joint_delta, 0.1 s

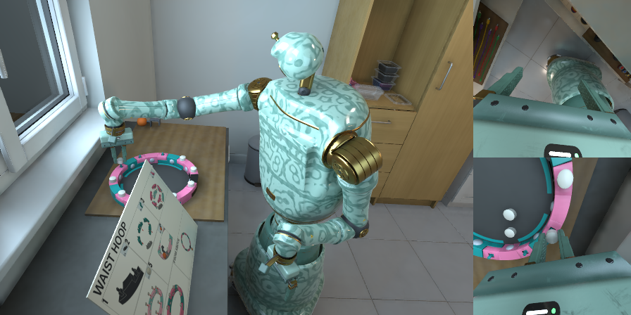R joints 75 36 -45 61 102 -128 -31, 623 -369 864, 1 0 -100, 100 -1 1, 23. L joints -16 -1 0 136 51 -138 52, 254 237 690, 0 0 -100, 0 -100 0, 110. Torso joints 249. Base. Camera 697 665 1533, -42 -73 -54, -89 45 8

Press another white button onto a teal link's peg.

R497500501499496505495477 B500500500
